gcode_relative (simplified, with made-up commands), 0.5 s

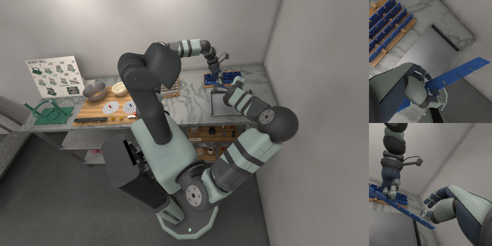R 508 134 252, 34 45 -83, 82 29 50, 14, tips 12 26 104, 20 53 105, 5 53 105, -9 34 55. L 512 229 174, -35 -83 -43, -47 -24 85, 17, tips 14 -18 91, 14 -58 92, 5 -38 54, -8 -36 48. Base. Camera 20 -328 862, 21 55 -81, 85 -51 -13

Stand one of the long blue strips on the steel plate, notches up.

T1 G91 G1 X2.7 Y21.4 Z-27.1 A-2.1 B-0.9 C3.7 S14.3
T2 G91 G1 X-1.2 Y-0.7 Z-0.1 A0.0 B0.0 C0.0 S1.8
